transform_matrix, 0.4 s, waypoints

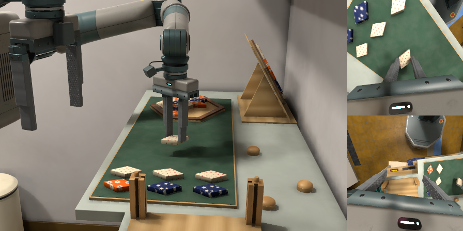R 475 -218 263, 0 0 -100, 0 100 0, 128. L 543 212 68, 0 0 -100, -93 36 0, 40. Base. Camera 940 -812 500, -35 88 -32, 93 37 0
right matrix: -1.000 0.000 -0.004 0.475 0.000 1.000 0.002 -0.218 0.004 0.002 -1.000 0.263; gripper: 0.128
left matrix: -0.364 -0.931 0.003 0.543 -0.931 0.364 -0.001 0.212 0.000 -0.004 -1.000 0.068; gripper: 0.040
base: 0.000 0.000 0.000

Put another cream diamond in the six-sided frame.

right matrix: -1.000 0.000 -0.004 0.475 0.000 1.000 0.000 -0.217 0.004 0.000 -1.000 0.263
left matrix: 0.127 -0.992 -0.001 0.505 -0.992 -0.127 0.001 0.364 -0.001 0.001 -1.000 0.069; gripper: 0.001
